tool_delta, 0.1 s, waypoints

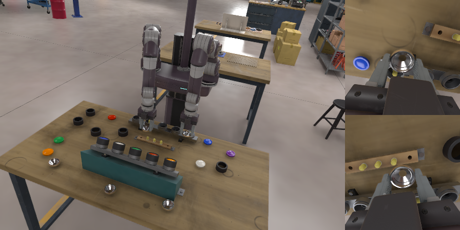R -70 816 1153, 0 100 -1, -94 0 33, 50. L 163 805 1121, -1 100 -1, -96 0 29, 51. Base. Camera 1752, 5 53 85, 100 -10 0

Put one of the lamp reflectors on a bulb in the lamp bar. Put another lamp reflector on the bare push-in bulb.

R430524485500499501490 L472492496500500505490 B500500500
